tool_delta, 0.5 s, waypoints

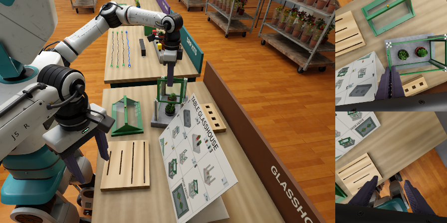R -183 466 307, 0 100 0, -55 0 -84, 72. L 27 497 765, 1 100 0, 13 0 99, 3. Base. Camera 768, 2 66 75, 100 -3 0

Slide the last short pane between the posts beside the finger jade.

R500500500 L500500568500500500497 B500500500
